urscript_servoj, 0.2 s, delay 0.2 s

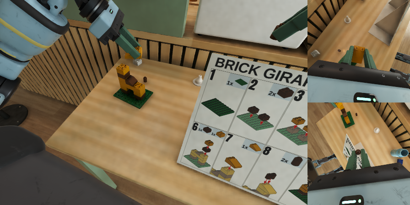R joints 139 31 -72 90 -70 86 -7, 532 -61 326, 14 48 -87, 96 -28 0, 14. L joints 94 51 -32 105 -86 91 -20, 543 242 210, 26 -57 -78, -91 -41 -1, 31. Torso joints 320. Base. Camera 211 32 436, 59 27 -76, 42 -91 0
servoj([2.4251, 0.5346, -1.2498, 1.5781, -1.2268, 1.5043, -0.1253]) # right
rq_move(222) # right
servoj([1.6460, 0.8975, -0.5584, 1.8377, -1.4923, 1.5906, -0.3450]) # left
rq_move(184) # left
set_torso([0.320])
set_base([0.000, 0.000, 0.0000])

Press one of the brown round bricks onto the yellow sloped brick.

servoj([2.4254, 0.5321, -1.2507, 1.5754, -1.2272, 1.5050, -0.1257]) # right
rq_move(255) # right
servoj([1.6446, 0.8982, -0.5577, 1.8362, -1.4918, 1.5896, -0.3473]) # left
rq_move(255) # left
set_base([-0.020, 0.068, -0.0849])
